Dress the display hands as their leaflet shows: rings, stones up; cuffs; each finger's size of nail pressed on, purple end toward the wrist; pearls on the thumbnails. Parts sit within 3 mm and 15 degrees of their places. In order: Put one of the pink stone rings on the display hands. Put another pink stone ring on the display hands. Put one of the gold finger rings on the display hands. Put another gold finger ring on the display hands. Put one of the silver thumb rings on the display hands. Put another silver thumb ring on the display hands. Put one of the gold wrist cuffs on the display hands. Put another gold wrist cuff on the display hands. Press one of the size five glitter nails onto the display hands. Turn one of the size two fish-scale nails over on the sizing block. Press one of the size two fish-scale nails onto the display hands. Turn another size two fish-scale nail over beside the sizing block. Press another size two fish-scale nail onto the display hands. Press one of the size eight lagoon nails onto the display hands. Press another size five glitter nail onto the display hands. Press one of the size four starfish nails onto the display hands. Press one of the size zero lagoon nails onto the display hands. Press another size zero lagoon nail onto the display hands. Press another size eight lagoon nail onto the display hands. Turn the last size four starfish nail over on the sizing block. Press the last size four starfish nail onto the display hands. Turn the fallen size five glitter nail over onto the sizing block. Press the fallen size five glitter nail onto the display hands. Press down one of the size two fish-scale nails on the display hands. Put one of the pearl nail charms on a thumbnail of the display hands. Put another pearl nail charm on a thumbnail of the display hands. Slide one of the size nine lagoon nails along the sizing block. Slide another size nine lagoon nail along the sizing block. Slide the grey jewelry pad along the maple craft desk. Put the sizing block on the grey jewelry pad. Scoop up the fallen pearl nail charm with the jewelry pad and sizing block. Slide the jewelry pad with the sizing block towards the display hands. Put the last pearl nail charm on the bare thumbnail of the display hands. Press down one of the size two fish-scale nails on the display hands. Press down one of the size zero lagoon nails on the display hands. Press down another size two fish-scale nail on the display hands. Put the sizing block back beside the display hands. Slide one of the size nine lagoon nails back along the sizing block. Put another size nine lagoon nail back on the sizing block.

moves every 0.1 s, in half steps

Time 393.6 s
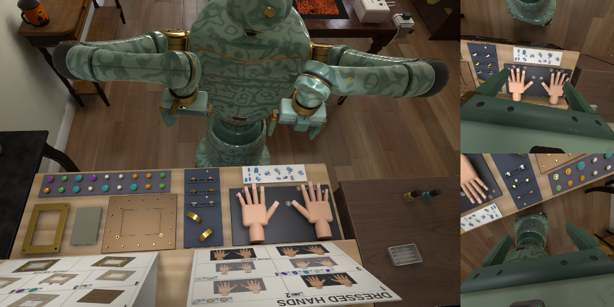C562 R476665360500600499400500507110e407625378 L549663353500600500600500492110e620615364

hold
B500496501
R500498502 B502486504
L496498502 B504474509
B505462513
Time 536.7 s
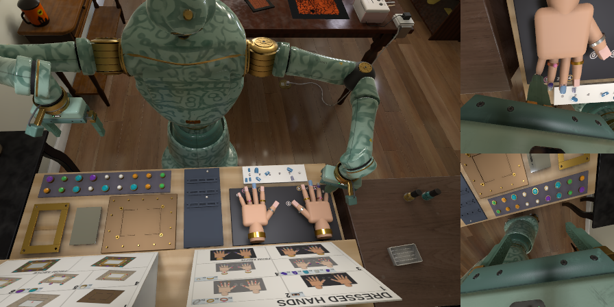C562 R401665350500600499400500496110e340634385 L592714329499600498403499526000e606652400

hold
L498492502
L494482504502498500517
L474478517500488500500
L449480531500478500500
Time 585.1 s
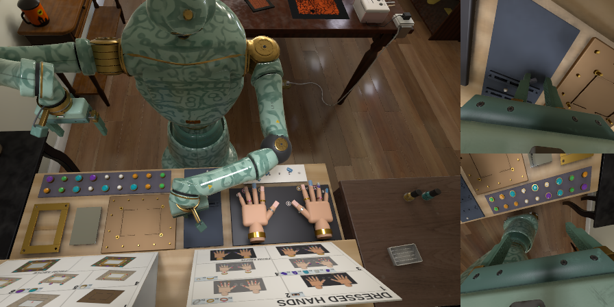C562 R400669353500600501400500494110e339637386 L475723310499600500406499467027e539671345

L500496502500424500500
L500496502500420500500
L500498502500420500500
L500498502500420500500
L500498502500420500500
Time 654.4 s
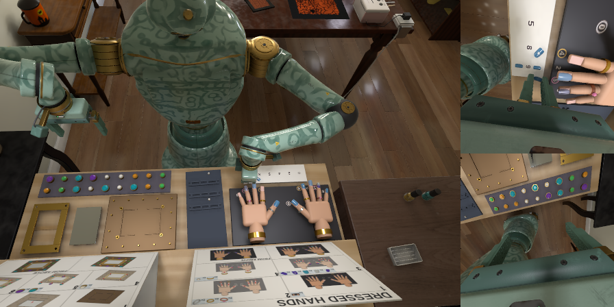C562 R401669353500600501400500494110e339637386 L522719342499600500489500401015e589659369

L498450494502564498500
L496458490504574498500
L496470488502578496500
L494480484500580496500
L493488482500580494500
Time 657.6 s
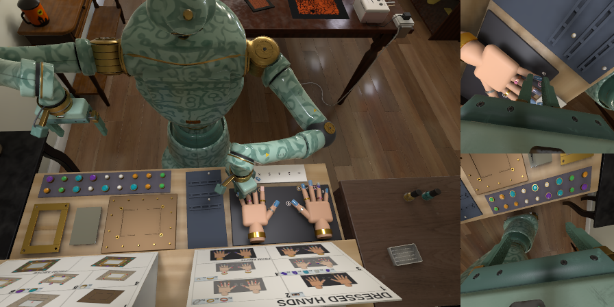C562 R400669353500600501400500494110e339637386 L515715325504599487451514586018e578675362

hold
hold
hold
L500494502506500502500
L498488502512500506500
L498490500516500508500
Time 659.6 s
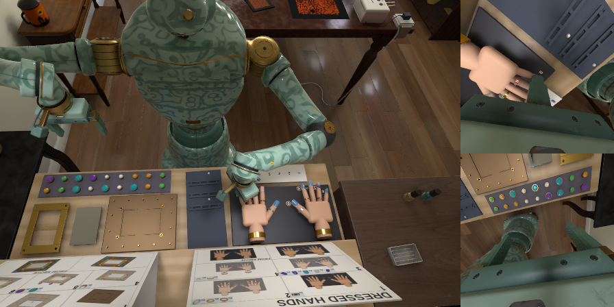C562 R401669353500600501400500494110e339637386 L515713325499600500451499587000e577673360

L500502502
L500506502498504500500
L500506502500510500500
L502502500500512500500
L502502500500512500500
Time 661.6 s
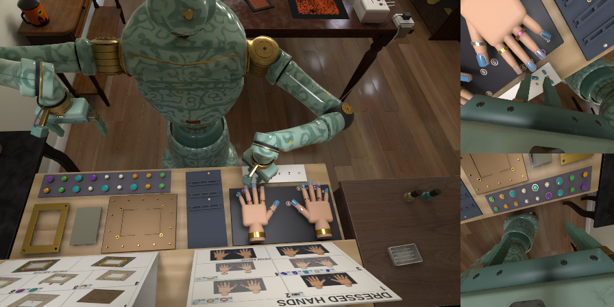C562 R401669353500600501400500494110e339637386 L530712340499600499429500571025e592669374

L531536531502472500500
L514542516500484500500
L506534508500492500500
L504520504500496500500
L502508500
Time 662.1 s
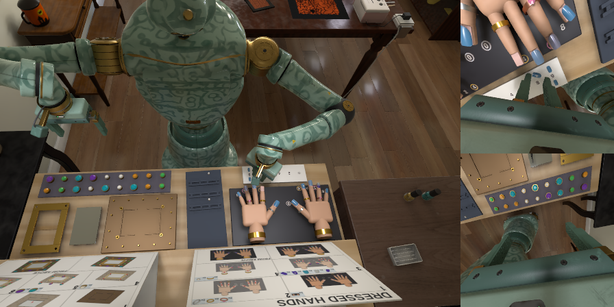C562 R401669353500600501400500494110e339637386 L534721343499600499422499562025e596672381

L500502500
hold
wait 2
L500506502
L500512502500502500500
L502518502
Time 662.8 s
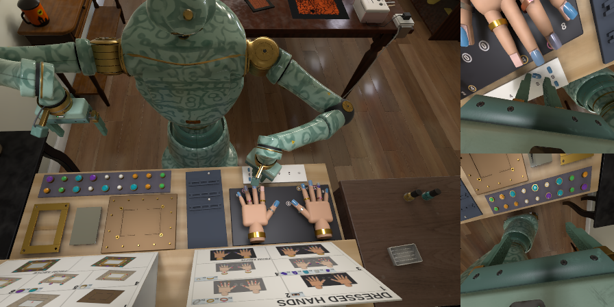C562 R401669353500600501400500494110e339637386 L533722343499600500422499563025e596673381

L502518502500502500500
L500516502
L500510502
L500504502
hold
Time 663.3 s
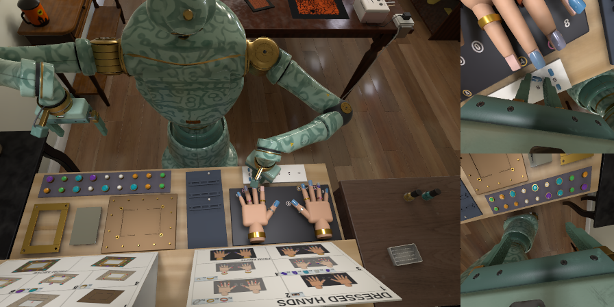C562 R401669353500600501400500494110e339637386 L534726344499600500423499563025e596675382

L500500500500502500492
hold
L500500500500500500500
hold
hold
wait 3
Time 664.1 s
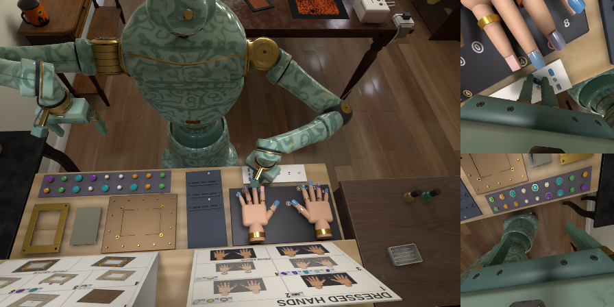C562 R401669353500600501400500494110e339637386 L534726344499600500423499564017e596675382

L500498500494500504500
L500498500486500510500
L500498502480500517500
L500496504477500521500
L500496502475500521500
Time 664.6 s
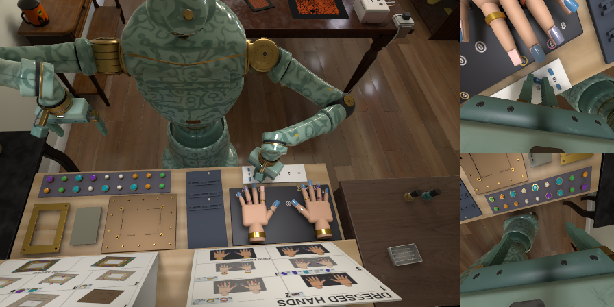C562 R401669353500600501400500494110e339637386 L534725344488598486423499564017e600675392

L500496500475500521500
L500496502480500517500
L500496502486500512500
L500498500492500506500
L500500500498500502509
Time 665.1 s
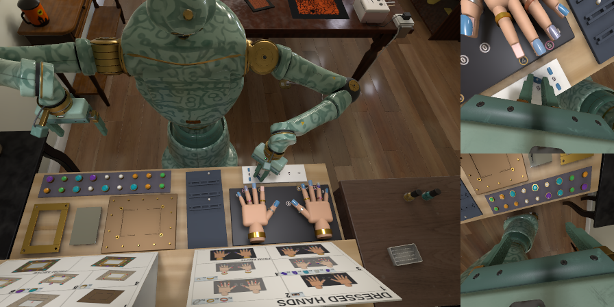C562 R401669353500600501400500494110e339637386 L534725344476593471423500564017e605671403

hold
hold
hold
hold
hold
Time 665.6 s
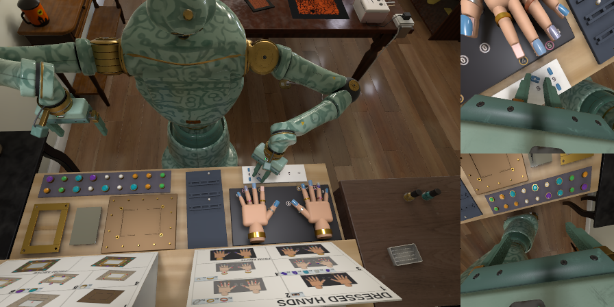C562 R401669353500600501400500494110e339637386 L534725343476593471423500564026e605671403

hold
hold
hold
hold
hold
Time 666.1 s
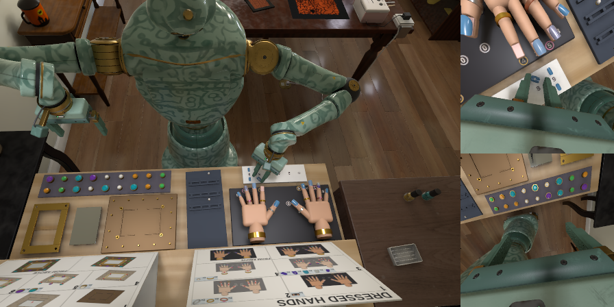C562 R401669353500600501400500494110e339637386 L534725343476593471423500564026e605671403

hold
hold
hold
hold
hold
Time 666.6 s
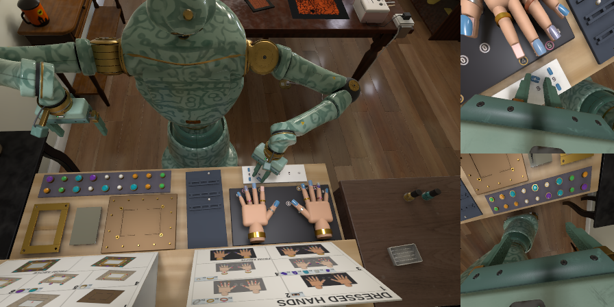C562 R401669353500600501400500494110e339637386 L534725343476593471423500564026e605671403

L500494502508498494500
L500488502516490488500
L500488498518468489500
L502492498516446494500
L502494498512434496500
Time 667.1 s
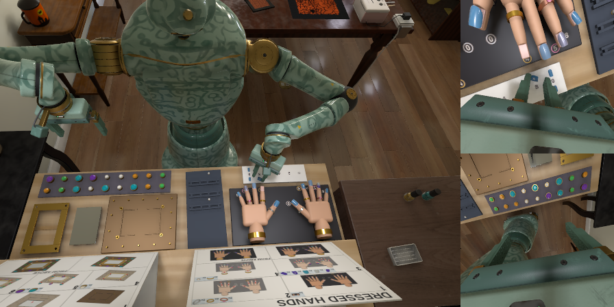C562 R401669353500600501400500494110e339637386 L534723343487597479410498544026e602674394

L502496498508432498500
L502498498502432496500
L502498500496432494500
L500496500486436490500
L500496500476438487500
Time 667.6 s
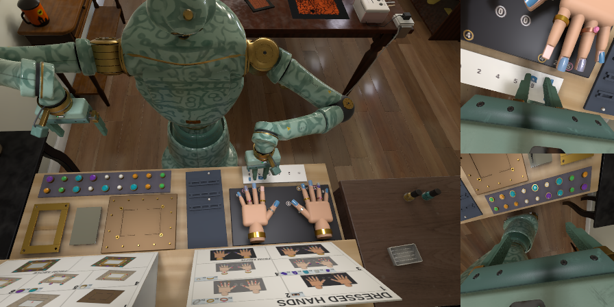C562 R401669353500600501400500494110e339637386 L534722343506597475402501482026e597675385

L502498500467442481500
L502498500463448477500
L498498498461456477500
L496498500459462475500e427448402
L494500502459466473500e397406379
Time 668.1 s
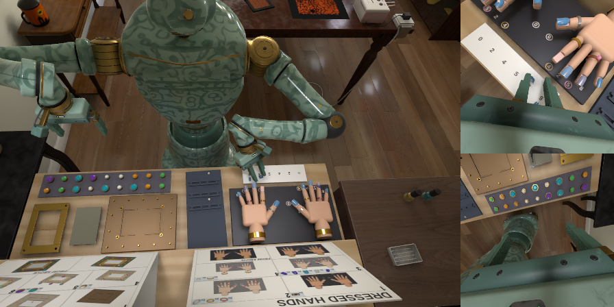C562 R401669353500600501400500494110e339637386 L535722343541579454421505439026e584671366

L498500500461470473492e355380378
L504500498467474477500e347392408
L506496498475480481500
L504496502486488488500e421460474
hold
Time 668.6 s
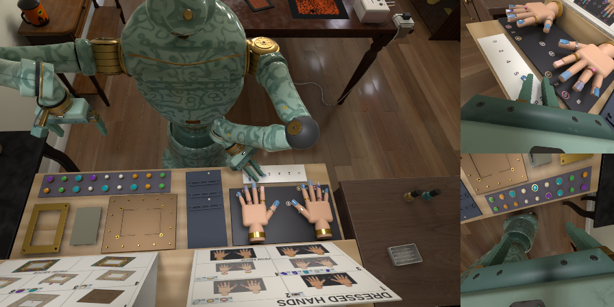C562 R400669353500600501400500494110e339637386 L535721343564555446436500424018e551649345

hold
hold
hold
hold
hold
L502498502500490500500
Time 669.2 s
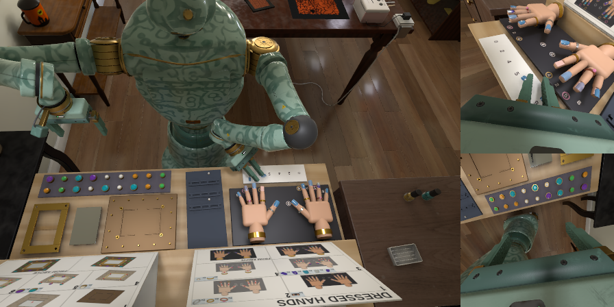C562 R401669353500600501400500494110e339637386 L535722343564555446436500423018e551648345

L504498504500476500500
L504500506500460500500
L508500508500448500500
L508500508500444500500e492494498
L508500508500444500500
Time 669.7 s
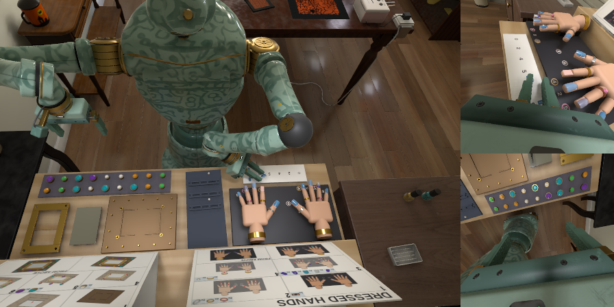C562 R400669353500600501400500494110e339637386 L537722344580555475470500405018e547645344

L510500510500444500500
L508500508500444500500
L508500508500446500500
L508500508500450502500e514502504
L506500506500462502500e516504504
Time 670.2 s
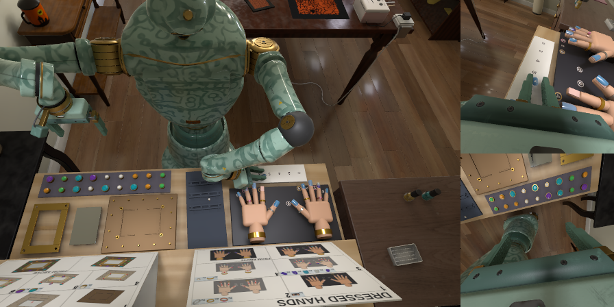C562 R400669353500600501400500494110e339637386 L538722346582555518521500402018e547644345

L508502504500476500500
hold
L508502496500494500500
hold
hold
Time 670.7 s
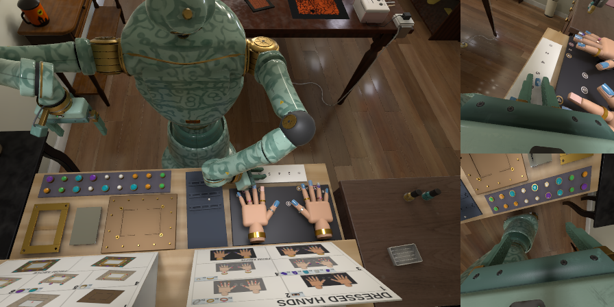C562 R400669353500600500400500494110e339637386 L538722347580555525529500404018e548644345

hold
hold
hold
L508494496498494506500
L508490498496494514500
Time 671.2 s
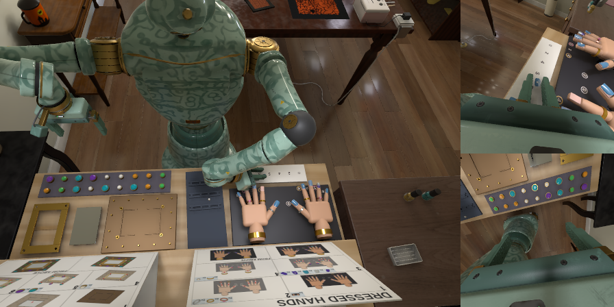C562 R400669353500600501400500494110e339637386 L539721347579557524529500404018e550644345

L506494502491492532500
L502498502483494546500
L504504502480494555500e628524560
L504510500480494557500
L502512498480494559500
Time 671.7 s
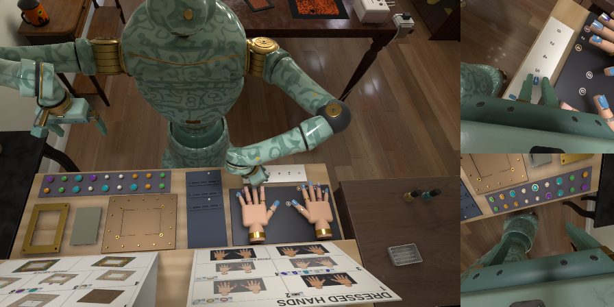C562 R401669353500600501400500494110e339637386 L540722347546587517535500406018e578647359

L502510498480494557500
L504508500479496553500
L502508500481496545500
L502506498487498532500
L500502498493500520500
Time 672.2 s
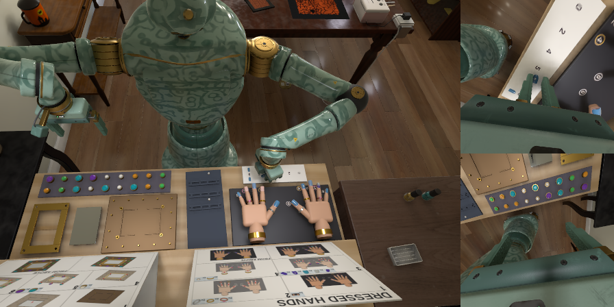C562 R401669353500600501400500494110e339637386 L540724346504600501538500408018e599657382

hold
L500500502
L500500502500500502500
hold
hold
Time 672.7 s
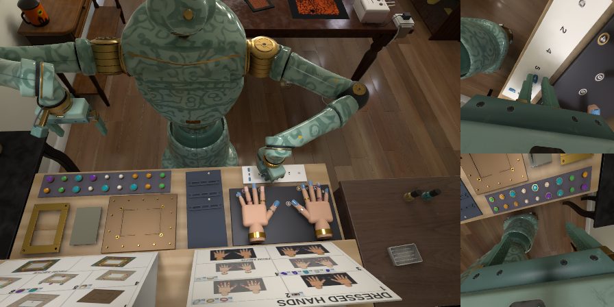C562 R401669353500600501400500494110e339637386 L540724346499600500538500408018e600657385

hold
hold
L498500502500504498500
L494502504500510498500
L494504504500510500500
L496504504500508500500
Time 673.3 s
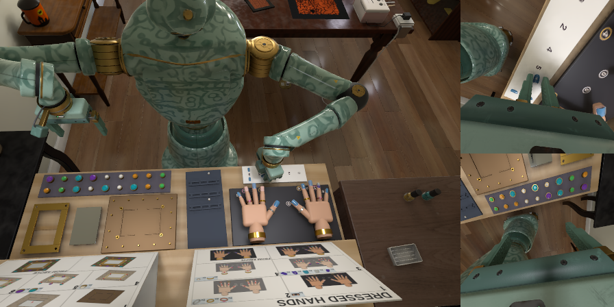C562 R401669353500600501400500494110e339637386 L539725346500600500533500406018e600658384

L498506502
L498506502
L498504500
L500500500498500500495
hold
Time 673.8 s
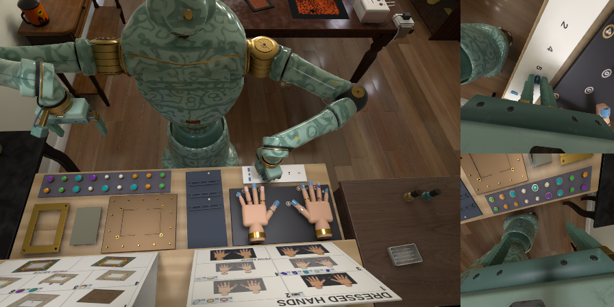C562 R401669353500600501400500494110e339637386 L539726346500600500532500405013e600658384

L500500502500502500500
L500500502500510500500
L500498500500518500500
L500498500500530500500
L500500500500540500500
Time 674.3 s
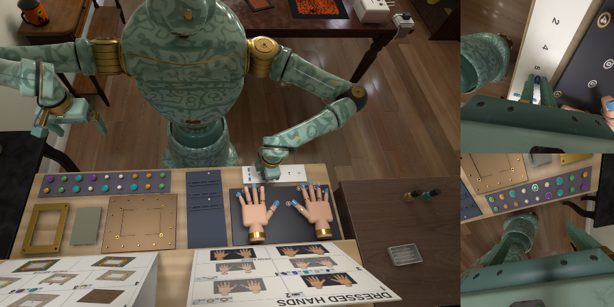C562 R401669353500600501400500494110e339637386 L539726346500600500514500401013e600659384

L500500502500544500500
L500500502500544500500
L500498500500542500500
L500498500500538500500
L500500500500528500500
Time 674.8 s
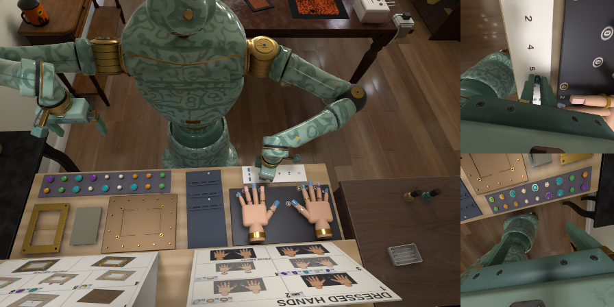C562 R401669353500600501400500494110e339637386 L539726346500600500476500403013e600660384

L500500500500518500500
L500498500500510500500
L500498502500504500504
L500500502500500500500
hold
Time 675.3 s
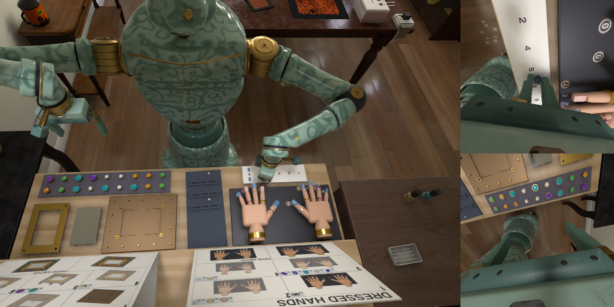C562 R401669353500600501400500494110e339637386 L539726346500600500469500405017e600660385

hold
L500498500
L500490500
L500484500498500494500
L500486502493500478500
L500490502489500462500
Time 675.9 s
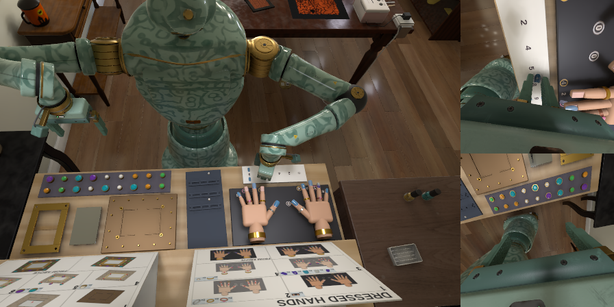C562 R401669353500600501400500494110e339637386 L539723346507600497469500405017e599659382

L500494500487500454500
L500494500485500454500
L500496500485502454500
L500496500485502452500
L500496500485500452500
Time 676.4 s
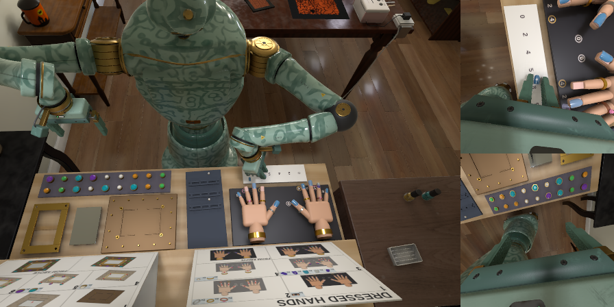C562 R401669353500600501400500494110e339637386 L539723346547587484469500405017e582652361

L500496500485500452500
L500496500487502456500
L500496500487500460500
L500498500489500468500
L500498500491500476500
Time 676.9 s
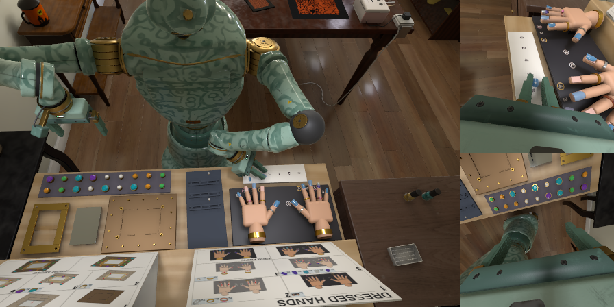C562 R400669353500600501400500494110e339637386 L540722346576560475468500405017e552644346

L500498502496500486500
hold
hold
hold
hold
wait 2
